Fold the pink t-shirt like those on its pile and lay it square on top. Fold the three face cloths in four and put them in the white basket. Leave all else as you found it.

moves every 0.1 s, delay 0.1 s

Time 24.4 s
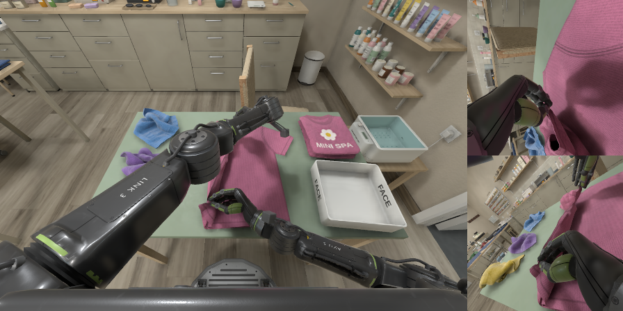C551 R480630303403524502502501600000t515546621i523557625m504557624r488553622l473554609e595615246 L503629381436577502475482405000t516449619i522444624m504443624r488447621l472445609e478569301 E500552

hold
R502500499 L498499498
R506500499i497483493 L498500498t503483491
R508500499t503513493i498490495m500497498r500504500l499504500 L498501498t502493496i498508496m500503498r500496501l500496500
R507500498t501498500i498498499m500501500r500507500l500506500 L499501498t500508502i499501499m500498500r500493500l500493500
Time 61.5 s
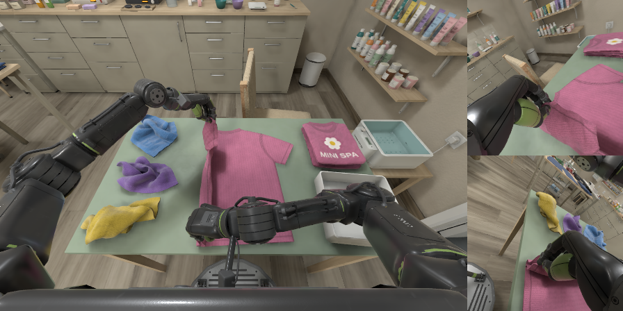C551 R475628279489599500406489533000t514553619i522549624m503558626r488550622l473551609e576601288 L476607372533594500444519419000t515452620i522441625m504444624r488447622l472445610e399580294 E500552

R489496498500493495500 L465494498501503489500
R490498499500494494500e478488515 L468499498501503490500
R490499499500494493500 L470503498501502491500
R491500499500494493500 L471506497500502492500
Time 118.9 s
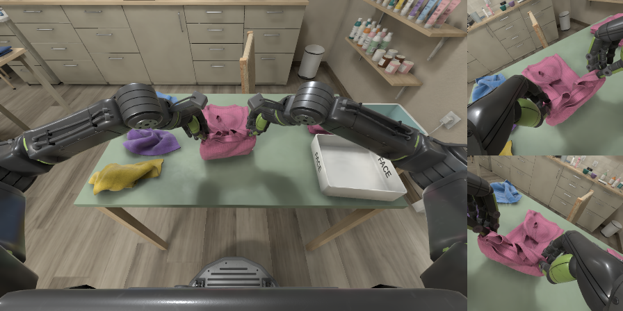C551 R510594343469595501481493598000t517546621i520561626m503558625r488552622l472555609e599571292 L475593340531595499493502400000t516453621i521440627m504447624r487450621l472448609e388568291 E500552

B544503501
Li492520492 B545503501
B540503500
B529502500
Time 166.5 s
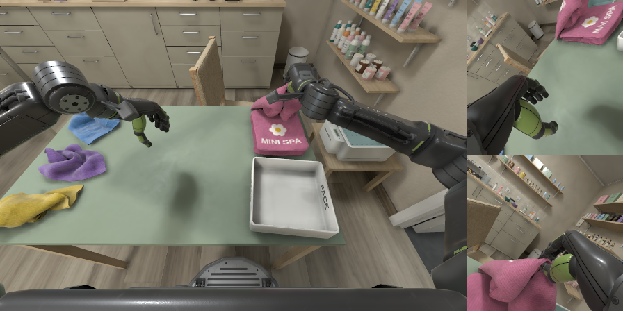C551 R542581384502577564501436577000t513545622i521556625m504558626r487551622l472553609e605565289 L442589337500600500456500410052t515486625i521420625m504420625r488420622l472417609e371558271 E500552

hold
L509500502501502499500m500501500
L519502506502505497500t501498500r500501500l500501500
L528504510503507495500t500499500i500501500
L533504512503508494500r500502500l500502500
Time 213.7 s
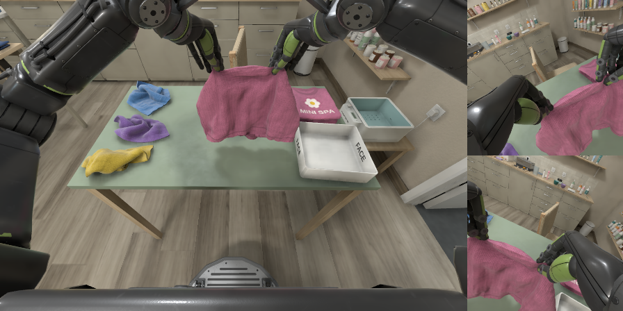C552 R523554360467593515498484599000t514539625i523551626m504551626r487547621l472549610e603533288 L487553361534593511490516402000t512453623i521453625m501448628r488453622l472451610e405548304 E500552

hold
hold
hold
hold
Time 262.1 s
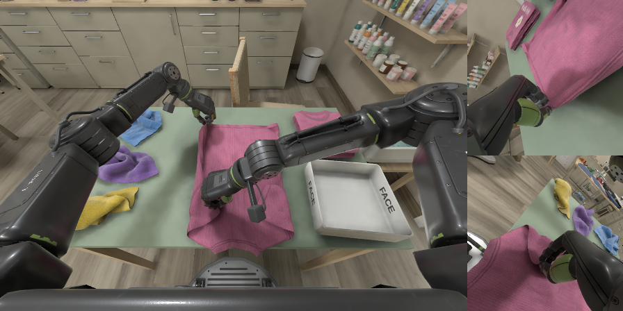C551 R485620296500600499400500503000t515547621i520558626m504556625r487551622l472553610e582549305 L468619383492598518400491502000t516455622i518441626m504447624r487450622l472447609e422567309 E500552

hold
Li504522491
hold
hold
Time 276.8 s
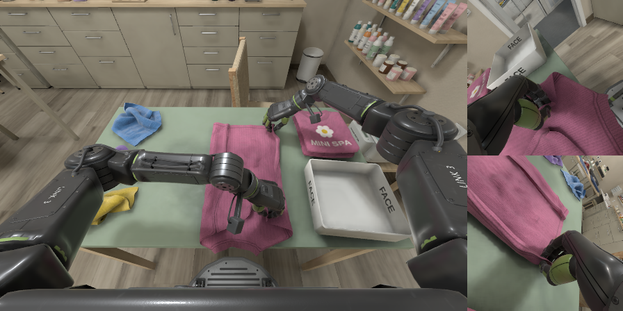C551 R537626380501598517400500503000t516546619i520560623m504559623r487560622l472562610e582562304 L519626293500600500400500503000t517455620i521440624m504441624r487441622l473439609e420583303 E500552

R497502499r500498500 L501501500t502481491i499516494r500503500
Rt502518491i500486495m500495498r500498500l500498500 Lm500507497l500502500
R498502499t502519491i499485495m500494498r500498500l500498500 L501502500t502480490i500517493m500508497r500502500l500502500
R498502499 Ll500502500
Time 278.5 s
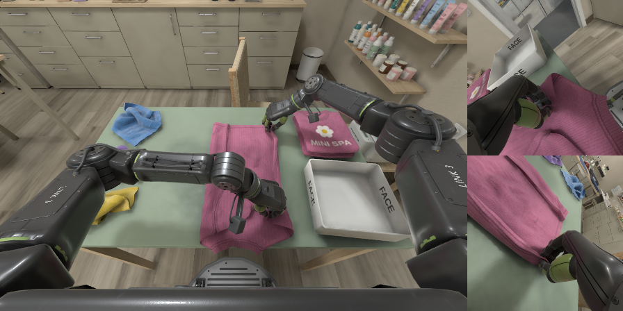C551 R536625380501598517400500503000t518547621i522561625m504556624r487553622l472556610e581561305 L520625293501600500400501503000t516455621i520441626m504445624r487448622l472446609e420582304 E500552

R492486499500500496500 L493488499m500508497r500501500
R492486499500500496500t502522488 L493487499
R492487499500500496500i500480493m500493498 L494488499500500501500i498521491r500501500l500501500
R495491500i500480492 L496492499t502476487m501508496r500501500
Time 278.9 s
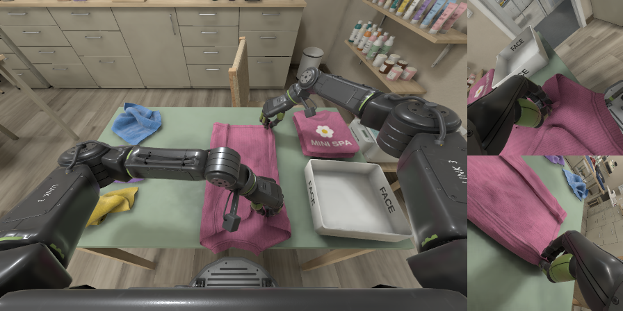C551 R533621380507598517400507502000t517547621i520561626m504556624r487553622l472555610e580557306 L517621293500600500400500503000t518455621i522441626m503446625r487449622l472447609e418580304 E500552

R498496499500500499500r500499500
R500499499t502523488i498480492l500499500 Lr500501500
hold
Ri500479492m501494497r500499500
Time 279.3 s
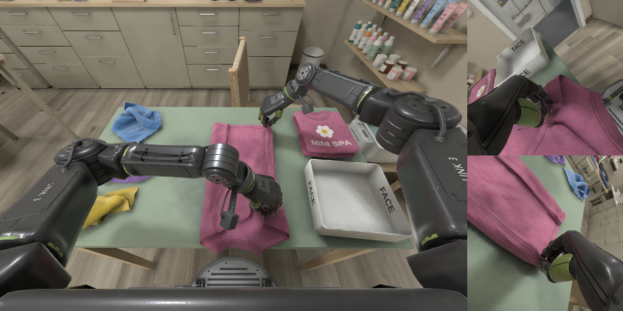C551 R532619380509598517400509502000t517547621i520560626m504554624r487553622l472555610e578556306 L516619293499600500400499503000t519454621i524441626m504448624r487450622l472448609e418579304 E500552

L499499499
Rt503523487
Rm500493497r500499500l500499500
Rt501523487
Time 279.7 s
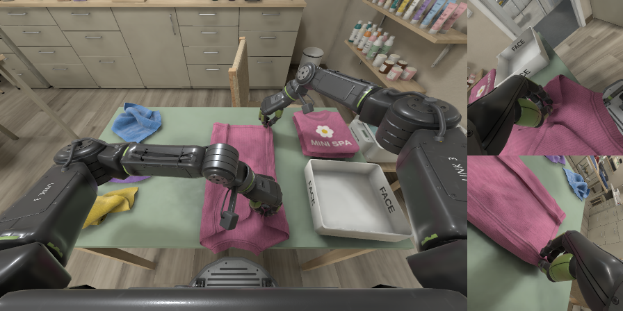C551 R532619380509598517400509502000t518547621i524560626m505554624r487552622l472554610e578556306 L516619293499600500400499503000t519454621i524441626m504448624r487450622l472448609e417579304 E500552

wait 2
Rt501523487
hold
R499498499 L498498499
R496496499500500498500 L495495500
R492494499500500496500 L490491500
R488494499500500494500 L485488500
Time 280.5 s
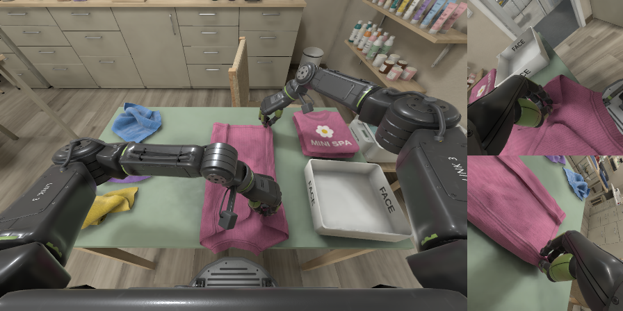C551 R532618380510598517401510502000t518548621i525559626m504553624r487551622l472553610e578555306 L515618293499600500400499502000t519454621i524441626m504448624r487450622l472448609e416578304 E500552

R486494499500500493500 L482488500
R485495499500500493500 L482490500
R485497499500500493500 L482493500500500499500
R485498500500500493500 L481497499500500498500
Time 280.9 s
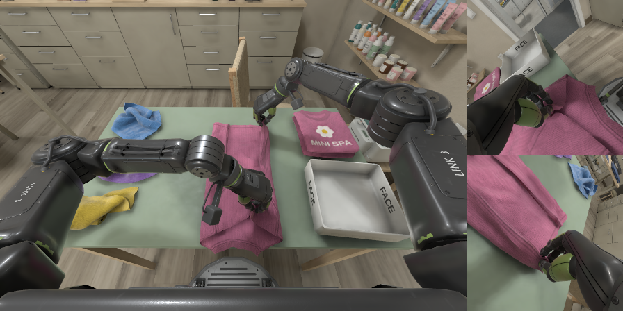C551 R527616380520597516402520502000t518548621i525559626m504553624r487551622l472553610e572552308 L508614294500600500400500503000t519454621i524441626m504448624r487450622l472448609e410575302 E500552

R484500499501500494500 L481500499500500498500
R484502499501500494500 L482502499500500497500
R485505499500499494500e476499504 L482505499500500497500
R484507500500500495500 L481509499500500497500
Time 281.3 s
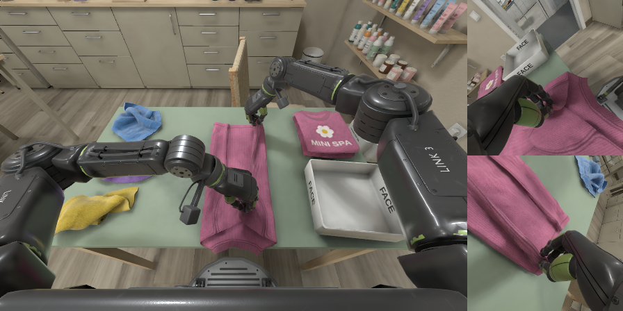C551 R520617381529594517404529502000t518548621i525559626m504553624r487551622l472553610e565551310 L500614294503600500400503502000t519454621i524441626m504448624r487450622l472448609e400575297 E500552

R485508500500500495500 L483511500500500497500
R488508499500500496500 L487510499500500497500
R492505499501500497500 L491507499500500498500
hold
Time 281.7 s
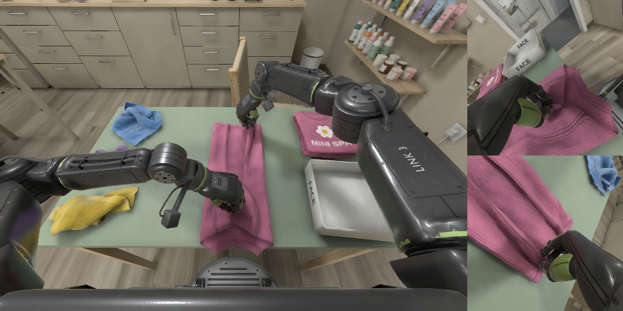C551 R515620381535592516407536502000t518548621i525559626m504553624r487551622l472553610e555552311 L494618295507600500400507502000t519454621i524441626m504448624r487450622l472448609e391576289 E500552

hold
hold
L501499499
hold
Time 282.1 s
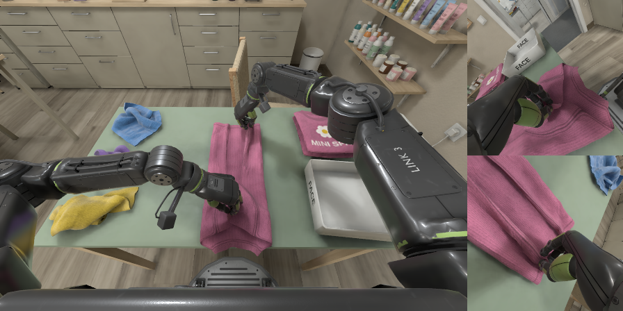C551 R513621381537591517407537502000t518548621i525559626m504553624r487551622l472553610e554553311 L492619294509600500400509502000t519454621i524441626m504448624r487450622l472448609e390577288 E500552

R501500498 L502499499
hold
hold
hold
hold
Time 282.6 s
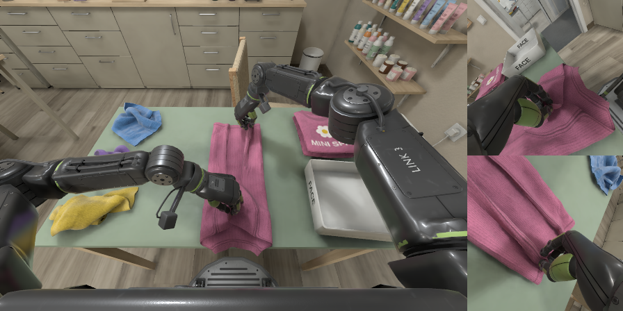C551 R514622381537591517407537502000t518548621i525559626m504553624r487551622l472553610e554553311 L492619294509600500400509502000t519454621i524441626m504448624r487450622l472448609e390577288 E500552

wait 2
R501501499499500506500 L501503499
R501503499499500511500 L501506499
R502502499500500508500 L501504499
L501501499
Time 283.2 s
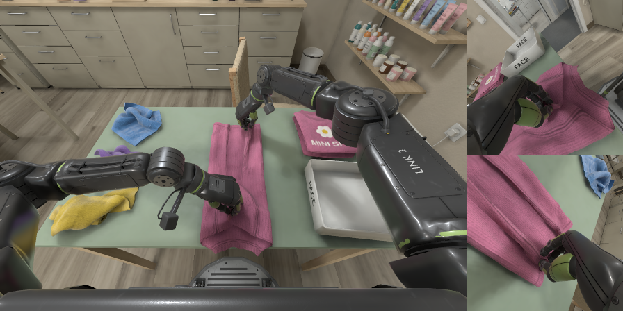C551 R513623381530594516405530502000t518548621i525559626m504553624r487551622l472553610e557554311 L493621294509600500400509502000t519454621i524441626m504448624r487450622l472448609e390578288 E500552

hold
hold
hold
R500499499500500502500t502523488 L500498499
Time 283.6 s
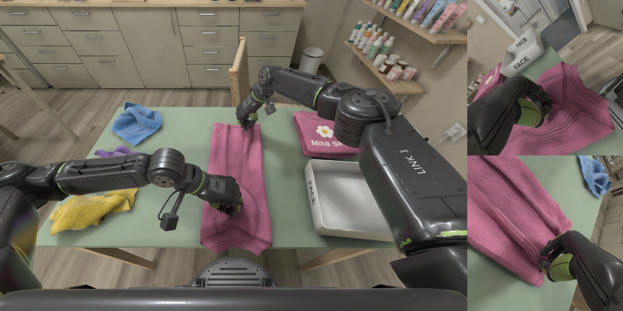C551 R513623381528595517404528502000t518548621i525559626m504553624r487551622l472553610e558555311 L493621294509600500400509502000t519454621i524441626m504448624r487450622l472448609e390578288 E500552

R500499498500500504500t500514493i496485494m500498498r500502500l500502500 Lt499484493i496516494m501502499r500497500l500498500
R500500498500501504500t498495501i497497498m500507501r500510500l500509500 L499498499t497502500i497504498m500495501r500493500l500493500
R500499499500500505500t498486503i497501499m500508501r500510500 L499498499t496512503i498498499m500491501r501494499l500490500
R500499499500500505500t498478503i498507499m500513501r500513500l500510500 L499497499t497520503i499493499m500487501r500490500l500487500
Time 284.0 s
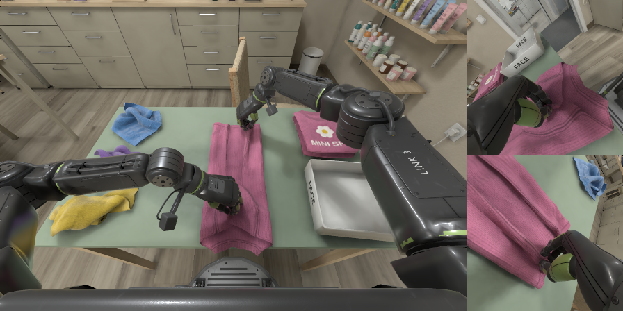C551 R513623381523596516403523502000t516546621i523560626m504556624r487556622l472558610e559556311 L492621294509600500400509502000t517455622i522441626m504445625r487446622l472444609e390578288 E500552

R500499499501500505500t499481503i498506500m500507501r500506500l501506500 L499497499499500500500t498516503i499494500m500492501r500492500l500493500
R500499498501500505500t499489501i499507501m500506501r500506500l501507500 Lt499511500i500493500m500493500r500491500l500493500
R500499498500500504500t500497500i500503500m500502500 L500498499t500503500i500497500m500498500r500493500
Ri500501500
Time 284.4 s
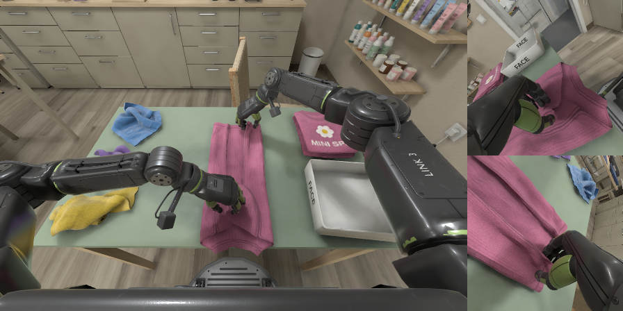C551 R512623381516597517401515502025t515526625i521566626m504566626r487566622l473567610e563557310 L492620294509600499400509502024t515473624i521434625m504434625r488436621l472433609e389577288 E500552

R501499499500500501500
hold
hold
R500498499
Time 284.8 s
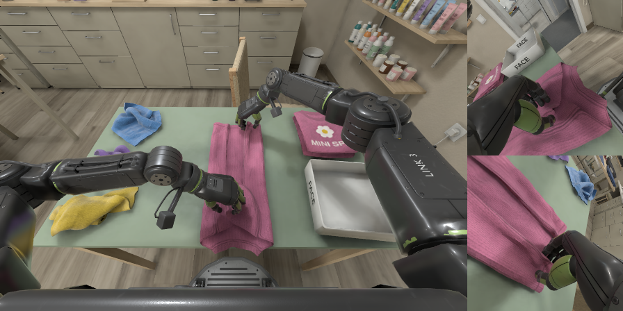C551 R512623381514598517401514502025t515527624i521567625m504567625r487567622l473569610e563558310 L491620294509600499400509502025t515473624i521433625m504433625r488432622l472431609e389577288 E500552

R499498499 L501497499
R496499499500500501500 L500493499
R491499499500500502500 L499487499501500501500t500501500i500499500m500499500r500499500l501499500
R487499499500500502500 L498481500501500502500
R484498499501500503500 L497478500i500499500m500498500r500499500l500498500
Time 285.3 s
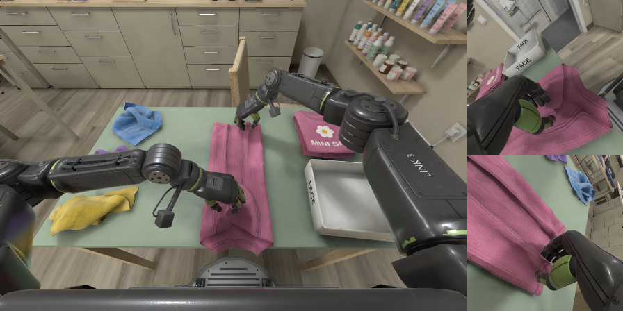C551 R511623381513598517401513502025t515527624i521567625m504567625r487567622l473569610e562558310 L491618294509600499400509502025t515473624i521433625m504433625r488432622l472431609e389576288 E500552

R485498499501500504500 L496480500500498502500t500501500i500499500m500499500
R488498499500500504500e491500501 L496484501500496502500m500499500r500499500
R493498499500500503500e494501501 L495486504500495501500
R496497499501501503500i500501500l500501500e501501500 L493488507500493500500e492490496
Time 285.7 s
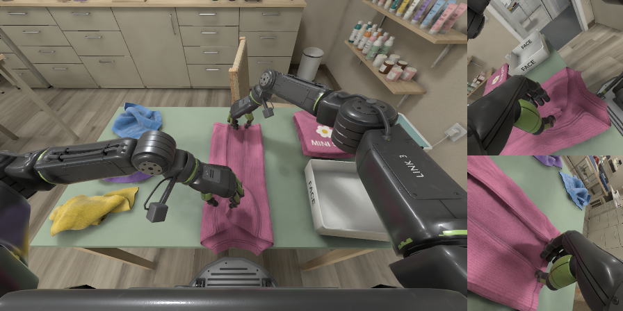C551 R504623381508598517400507502025t515527624i521567625m504567625r487567622l473569610e559559311 L489609295506600500400506499028t515474624i521432625m504432625r488431622l472429609e389571290 E500552

R499496498500503503500 L492490511500492500500
R501492498500505503500r500501500 L492490514499492500500t500501500i500499500l500499500
R501490498500505503500 L491491517499492500500
R502488498501505502500t500499500m500501500l500501500 L490492519500492500500m500499500r500499500
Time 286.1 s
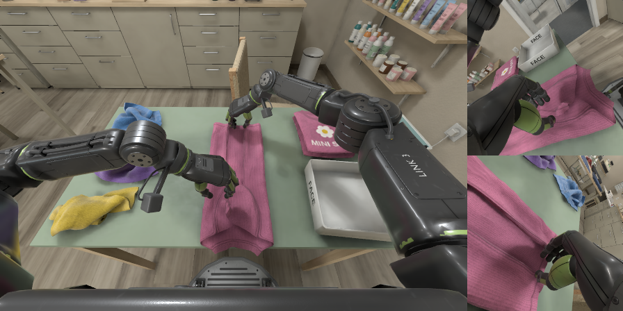C551 R502621381504598517400503506025t515527624i521567625m504567625r487567622l473570610e561558310 L486604300506600500401506488029t515475624i521431625m504431625r488431622l472429609e385567288 E500552

R501485497501505502500 L489493521500492500500
R502482497500505503500i500501500 L488494524500492500500t500501500
R502481497500505503500 L488495526500492500500
R501482497500505502500 L488497525500493501500
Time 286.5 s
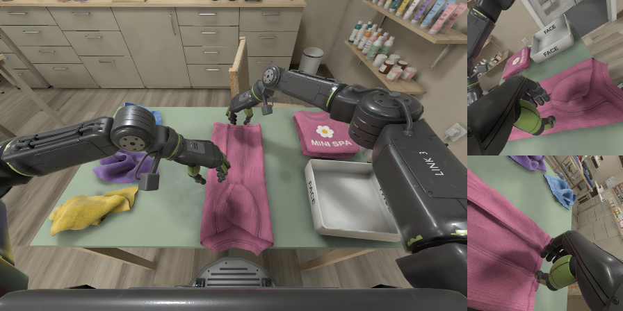C551 R503615381502598517401500514026t515526624i521568625m504568625r487568622l473570610e567555310 L481601310506600500403506476030t515475624i521431625m504430625r488430622l472428609e383565285 E500552

R501486497500504502500 L491498520500495501500
R501490498 L494498513500497500500
hold
R501498498 L500499500
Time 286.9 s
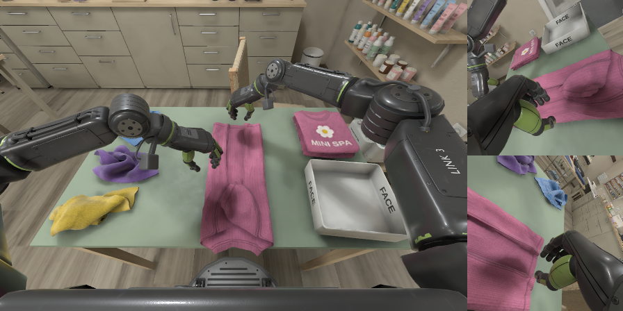C551 R503610380500598517402497519027t515526624i521568625m504568625r487568622l473570610e570551309 L477601318506600500405505469031t514476624i521431625m504430625r488430622l472428609e382564285 E500552

hold
hold
R502499499500502501500r500501500 L501500503500498500500
R503499499499505501500t500499500m500501500l500501500 L501500508499495500500i500499500l500499500
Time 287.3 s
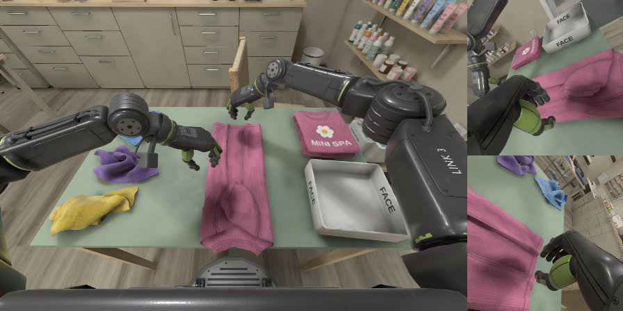C551 R503609380500598517402497519027t515526624i521568625m504568625r487568622l473570610e571551309 L477601319506600500405506468031t514476624i521431625m504430625r488430622l472428609e382564284 E500552

R504499499498508502500e504494499 L501501514499493499500e502500503
R505498499498511503500 L501501518499491499500e504499505
R507498499497513504500 L501502523499489499500
R508499499497514504500t500499500i500501500r500501500 L502502525499487498500m500499500
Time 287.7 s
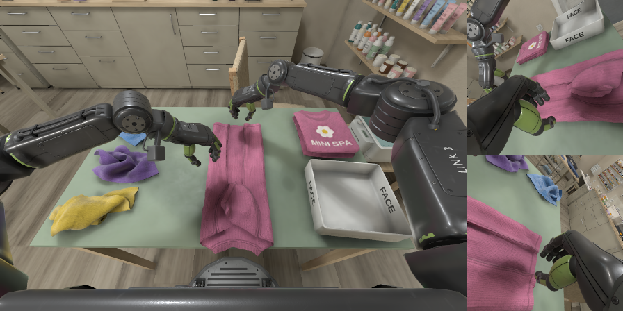C551 R504609380500599515404495528028t515525624i521568625m504569625r487569622l473571610e573549308 L477601324507600499408506461031t514476624i521430625m504430625r488430622l472428609e383564286 E500552

R508498500497515504500 L502502526499487498500
R508498500497515504500m500501500l500501500 L501502526499487498500
R508498499497515504500 L501503526499487498500
R508497499497515504500 L501503526499487498500t501501500r500499500
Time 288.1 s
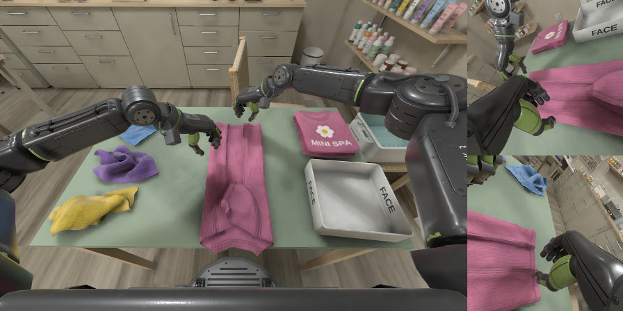C551 R507609380496599510415491551029t515524624i521569625m504569625r487570622l473571610e577546307 L477603337510599498419507442032t514476624i521430625m504429625r488430622l472427609e386566289 E500552

R508498499496515504500 L501502526499487498500
R507498499496515504500t500499500i500501500r500501500l500501500e500485498 L501502526499487499500
R508498499497515504500 L501502526499487499500
R507498498497515504500m500501500 L501502526499487498500i500499500l500499500
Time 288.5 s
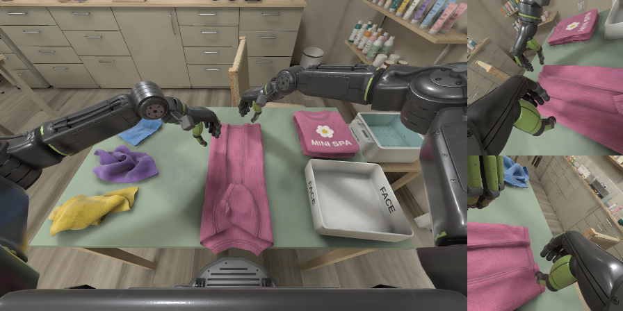C551 R511609380492599506429490570030t515524624i521569625m504570625r487570622l473572610e579540305 L478604349513599498432508427032t515477624i521430625m504429625r488429622l472427609e390567292 E500552

R508499498496515503500 L501502525499487498500
R507498499496515503500t500499500i500501500e499491498 L501502525499487498500
R507498499497515504500e501495498 L501502526498487498500e514499510
R508498499497515504500r500501500l500501500e502495498 L501502527499487498500t500501500m500499500
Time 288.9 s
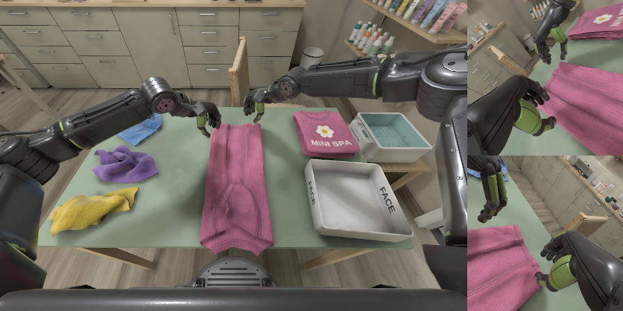C551 R514609379488599503447491584032t515523624i521570625m504571625r487571622l473573610e579533304 L478606360516599499448507415033t515477624i521429625m504429625r488429622l472427609e396568296 E500552

R508498498497515504500e502495498 L501502526499487499500
R507499498497515504500m500501500e502498499 L501502525499487499500
R506499499497514504500e504503499 L500501523499488498500
R505498498497512503500e506506499 L500501520499490498500
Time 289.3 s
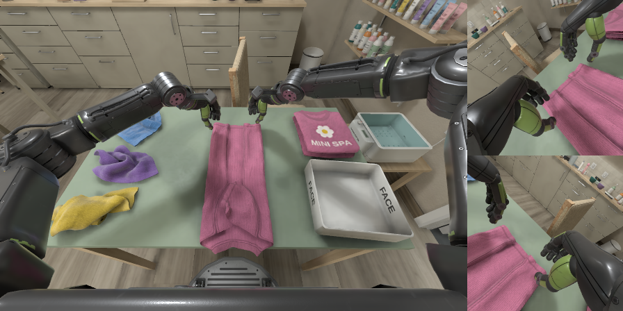C551 R516609379483599503465492593033t515523624i521571625m504571625r487572622l473573610e580531303 L479607371519598499464506407034t515478624i521429625m504429626r488429622l472427609e402568301 E500552

R505499498497509502500e505508500 L501501515500492499500
R503498499498506502500e503505500 L501500510500495500500
hold
R500499498500501500500 L500498500500499500500
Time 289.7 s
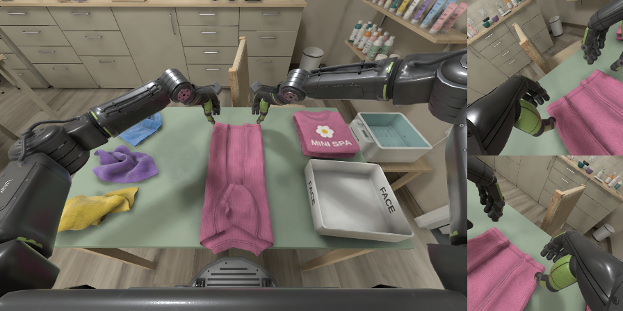C551 R519608379479598501482495598033t515523624i521571625m504572625r487572622l473574610e582533302 L479608380521598500478505403034t515478624i521429625m504428626r488429622l472427609e407568303 E500552

L500499499
hold
hold
hold
R500505504e498513504 L503504503
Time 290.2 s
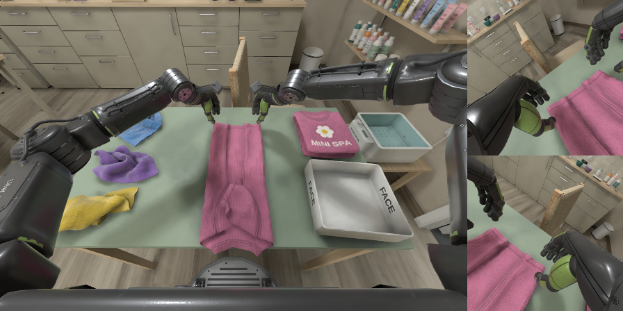C551 R519608379479598501483495598033t515523624i521571625m504572625r487572622l473574610e582533302 L479608380521598500479505402034t515478624i521429625m504428626r488429622l472427609e408568303 E500552

R500512508e498521505 L505511508
R500517509e495521506 L505516509501501499500
R499517508 L505518508
R498519504 L503519504
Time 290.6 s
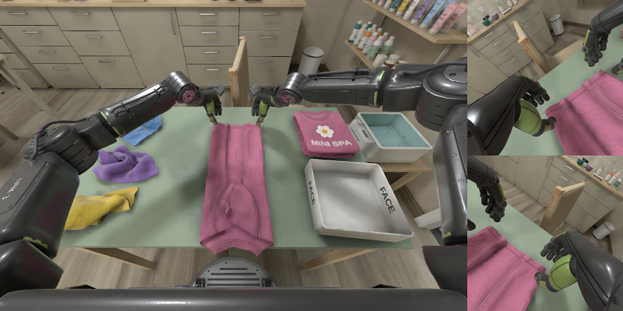C551 R519612382479598501483495598033t515523624i521571625m504572625r487572622l473574610e582539304 L481612383521598500478505403034t515478624i521429625m504428626r488429622l472427609e411570304 E500552

R498519500 L502519500
R499518498 L501518499
R499515499 L501515499
R500509499 L501509499
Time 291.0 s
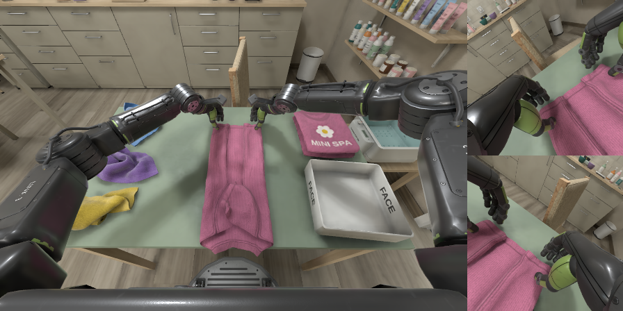C551 R518622383479598501483495598033t515523624i521571625m504572625r487572622l473574610e579545305 L482621384522598501478506403034t515478624i521429625m504428626r488429622l472427609e413574304 E500552

L500502499
hold
L500499498
hold
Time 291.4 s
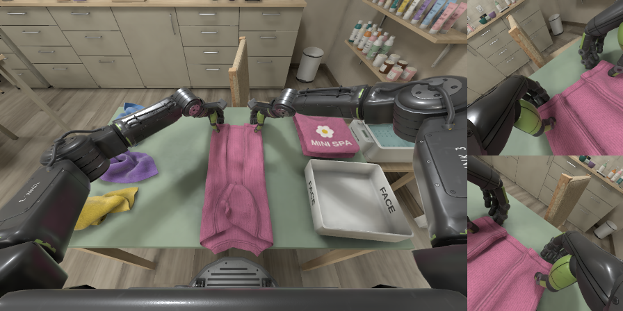C551 R518624383479598501483495598033t515523624i521571625m504572625r487572622l473574610e579547306 L482624384522598501478506403034t515478624i521429625m504428626r488429622l472427609e414576304 E500552

hold
R499499499
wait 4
R499500498 L500500499
R499501498 L500501499
